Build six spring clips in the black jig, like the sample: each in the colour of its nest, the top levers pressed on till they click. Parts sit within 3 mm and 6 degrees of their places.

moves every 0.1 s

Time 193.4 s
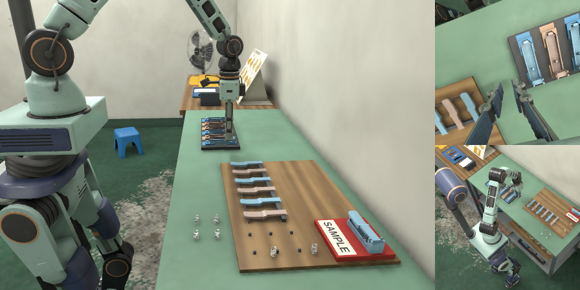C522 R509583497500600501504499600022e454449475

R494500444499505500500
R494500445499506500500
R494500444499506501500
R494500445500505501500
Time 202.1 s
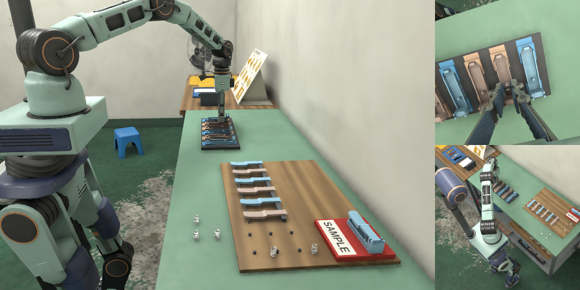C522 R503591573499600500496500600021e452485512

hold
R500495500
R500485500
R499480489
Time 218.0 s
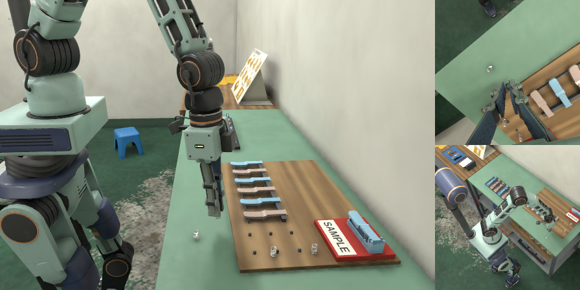C522 R499584396509600497532500595011e449443421

R501488552500499501500
R501496555500497501500
R502499555500497500500
R501500556500497500500
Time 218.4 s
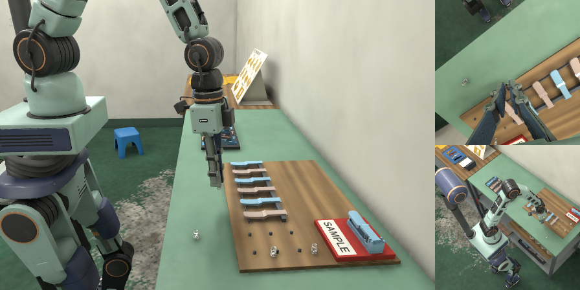C522 R499581416509600497529500596011e447438435

R501500556500497500500
R501500556501496500500
R501500555501496500500
R501500555501496500500
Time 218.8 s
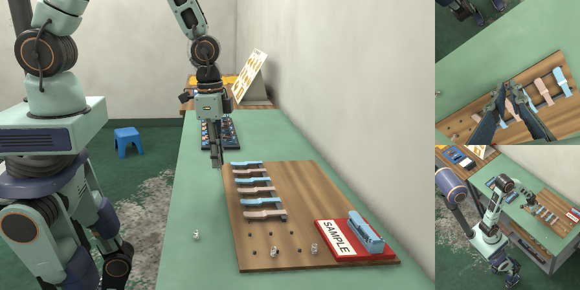C522 R500581443509600497524500597011e447437448

R501500556500496500500
R501500556500497500500
R501500555501497500500
R502500555501496500500
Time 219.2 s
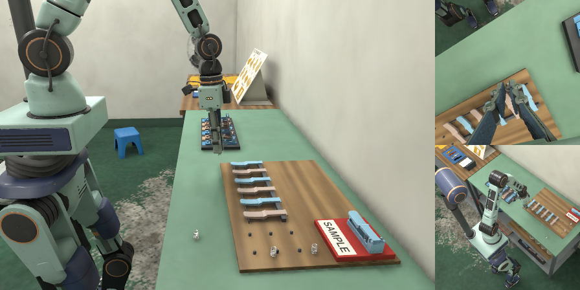C522 R500581468509600498519500598011e446438461

R502501556501496500500
R502500556501496500500
R501500556500496500500
R501500556500496500500
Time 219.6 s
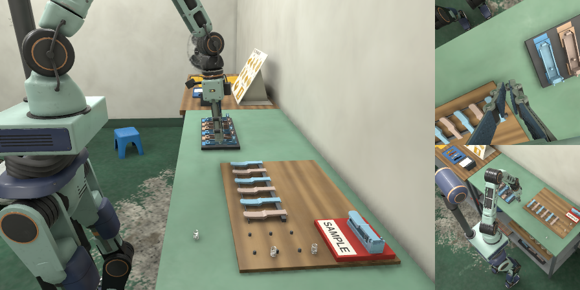C522 R501581489509600499514500599011e445442474

R501501555501497500500
R502500555501497500500
R502500554501496500500
R501500555500496499500
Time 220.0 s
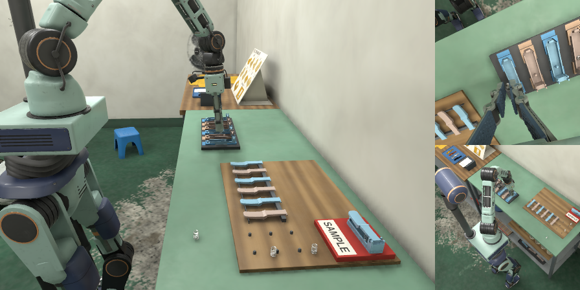C522 R501581516509600499508500600011e445447485

R501500556500496499500
R501500556501496500500
R501501556501497500500
R502501555501497500500
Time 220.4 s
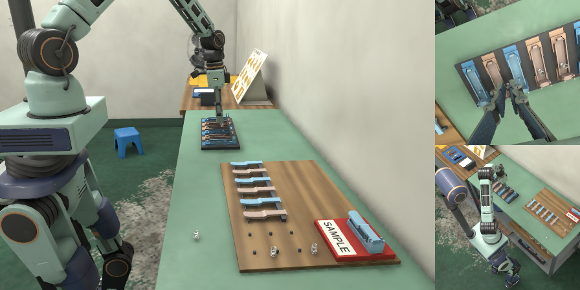C522 R501581541509600499503501600011e445455497

R501500556501496499500
R501500555501497499500
R501500555501497500500
R502501555501498500500
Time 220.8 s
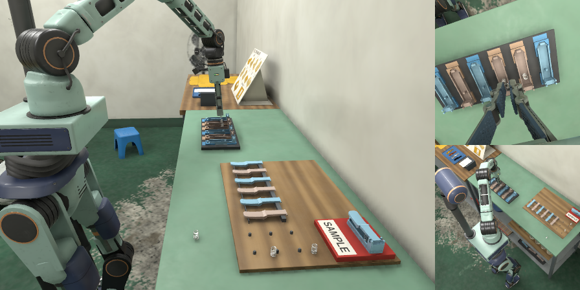C522 R501581565509600500498500600011e445468508

R502502555501498499500
R502505548
R501509537
R501513520
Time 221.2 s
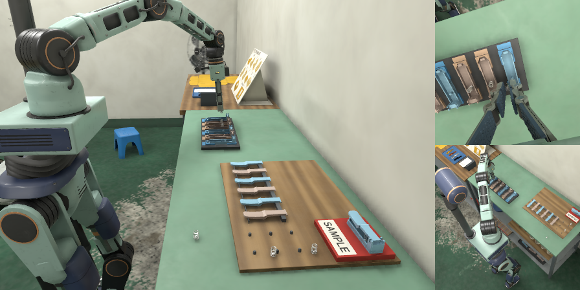C522 R502583585509600500496501600011e446488517

R501514507
R501508501
hold
hold
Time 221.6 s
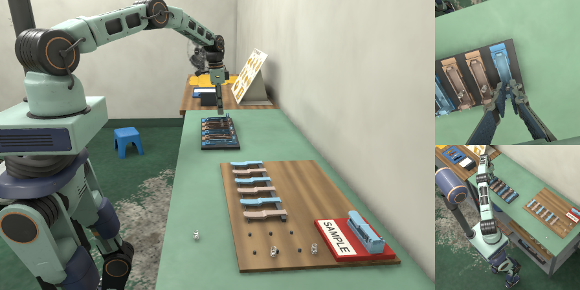C522 R502587587509600501496500600011e447491518

hold
R499502499
R497503499500500501500
R498503500
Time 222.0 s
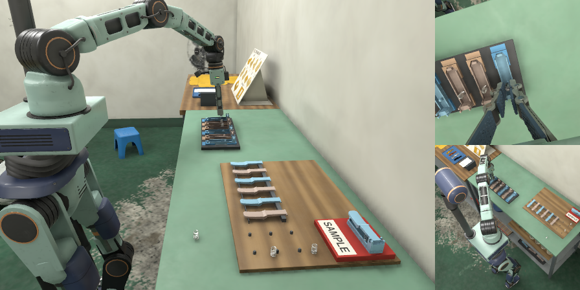C522 R501588587509600501496500600011e447491518

R500503500
R500505500
R500506500
R500507500
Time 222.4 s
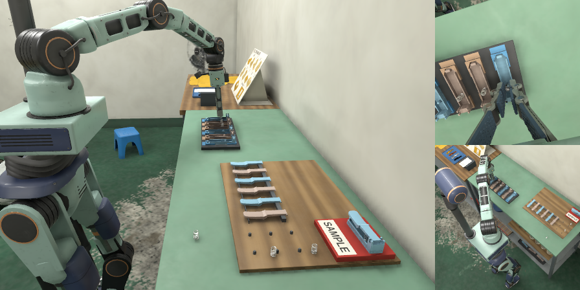C522 R501590587509600501496500600011e447492519

R500506499
hold
R500501500
hold
hold
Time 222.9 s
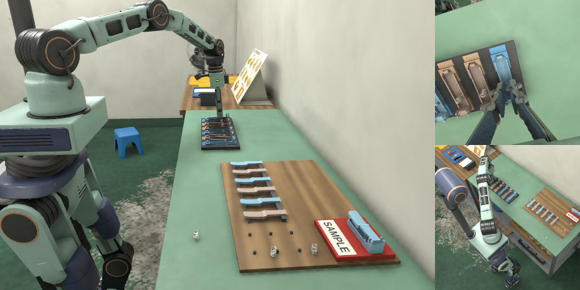C522 R501591587509600501496500600010e447493519

R500501500500500500510
hold
hold
hold
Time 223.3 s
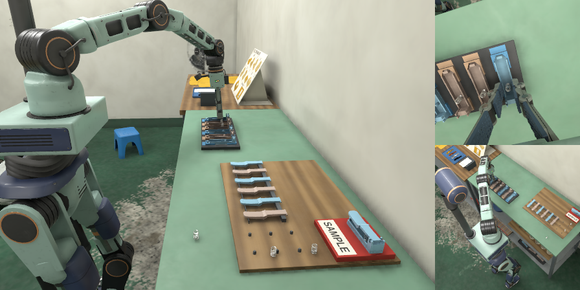C522 R501591587509600501496500600021e447493519

R500494500
R500484501
R499480490
R498483469
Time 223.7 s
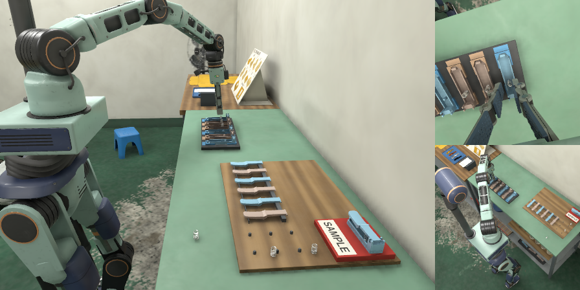C522 R501585584509600501496500600021e446488517

R497489452
R496494446500501501500
R495499446499502501500
R495500445499502501500
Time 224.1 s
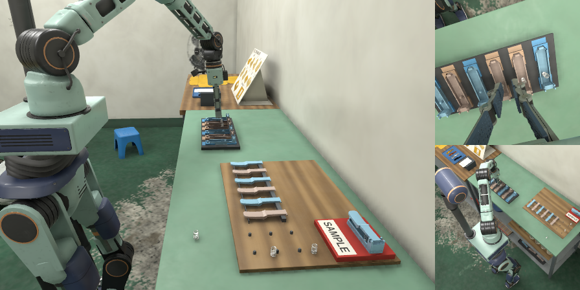C522 R499583560509600501498499600021e445467507

R496500444499503501500
R496500444499504502500
R496500445499503502500
R496500445499503501500
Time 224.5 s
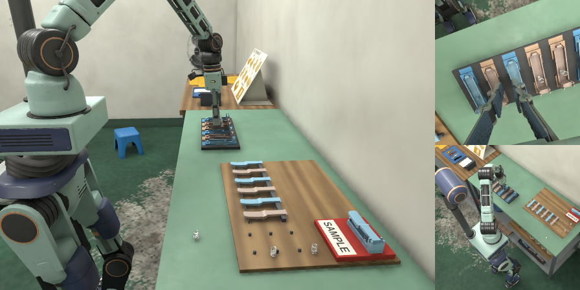C522 R498583539507600501502499600021e445454496

R496500445500504501500
R496500446500504501500
R496500444499504502500
R495499444499503502500
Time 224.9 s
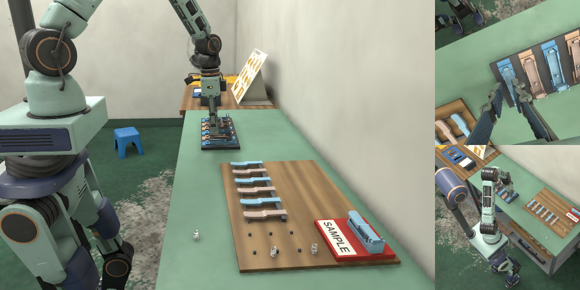C522 R496583512506600501508499600021e445446484

R496499446499503501500
R496500445500504501500
R496500446500504501500
R496500445499503501500
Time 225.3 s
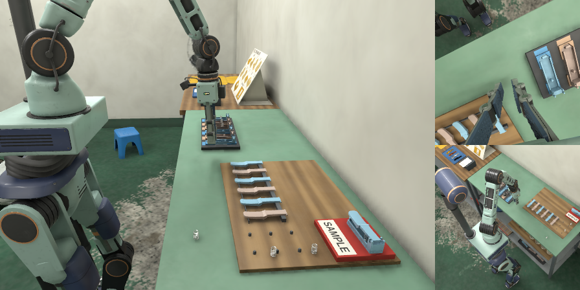C522 R495583488505600501513498599021e446441471

R496500445499503501500
R496500445499504502500
R496500445500504502500
R496500446500504501500
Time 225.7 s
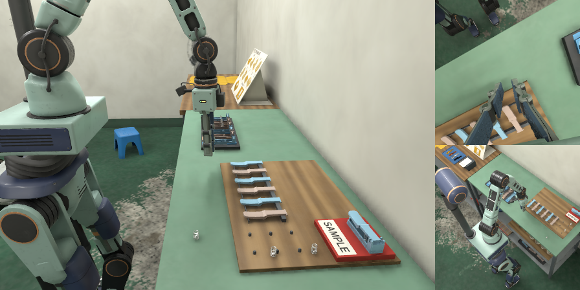C522 R493583464503600501519498598021e447438458

R496500446499504501500
R496500446499503501500
R496500445499503501500
R496500444500504501500
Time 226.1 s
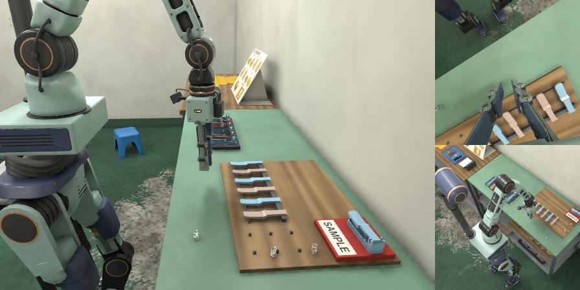C522 R491583440502600500524499597021e447437446

R496500445500504501500
R496500446499503501500
R496500446499503501500
R496500446499503501500
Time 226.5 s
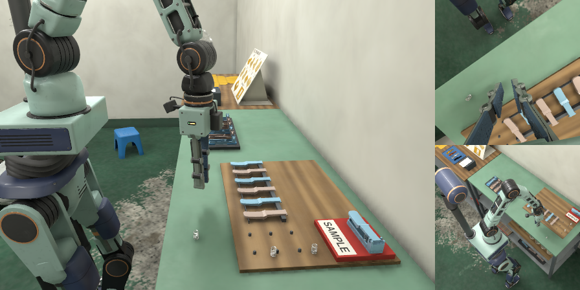C522 R490583416501600500529499596021e447438433

R496501445499503501500
R497502445
R496506450500502500500
R497512460
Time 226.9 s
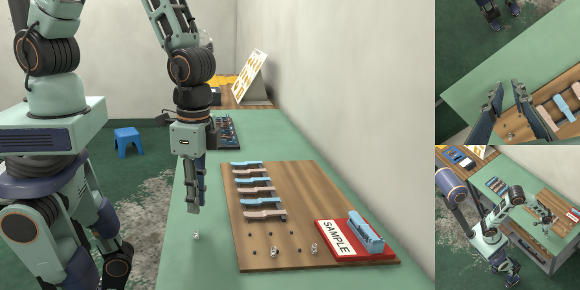C522 R488585393500600501532499595021e447442420

R498517474
R499517489
R500512498
hold
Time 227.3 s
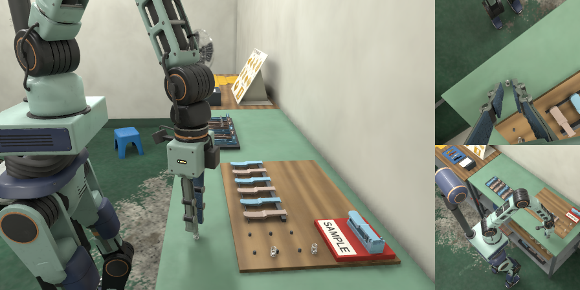C522 R488591388500600501532499595021e450447414

hold
hold
R501504500
R501509499499501500500
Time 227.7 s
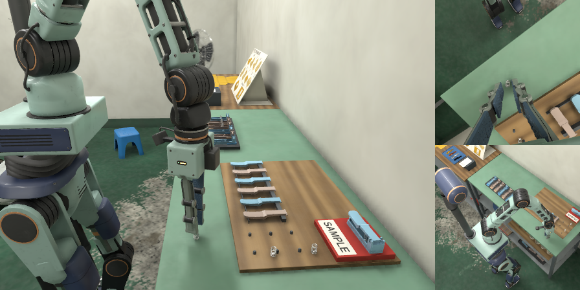C522 R488592388500600500532500595021e451447414

R501511499
R501510500
R500507500
R500503500
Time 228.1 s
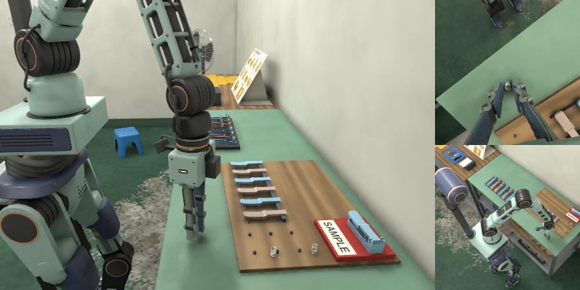C522 R488596388500600499533500595021e453450413

hold
R500500501500500500488
hold
R500500500
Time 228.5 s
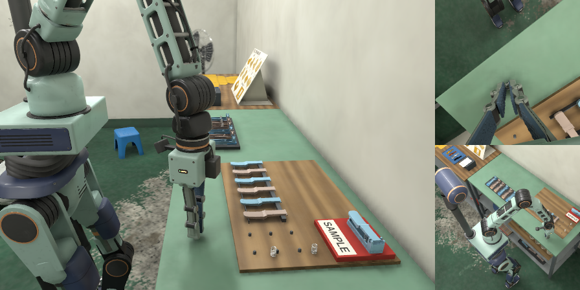C522 R488596388500600499533500595010e454450413

hold
hold
hold
R500490502
R501480506500499500500
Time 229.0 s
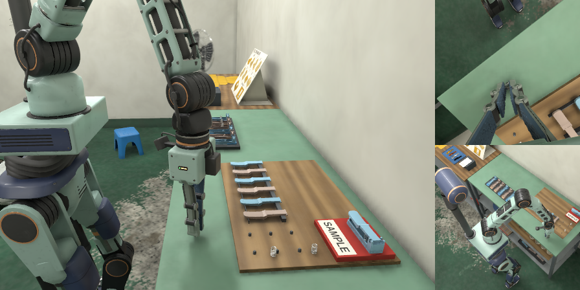C522 R488595388500600500533500595010e453449414

R502474520
R503473534500498500500
R505478544500498501500
R506486550500497501500
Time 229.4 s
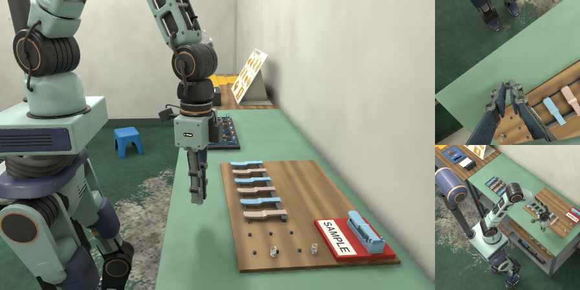C522 R490583404500600499530501596010e447440425

R506493552500497500500
R506497553501496500500
R506498554501496500500
R506499553501496500500
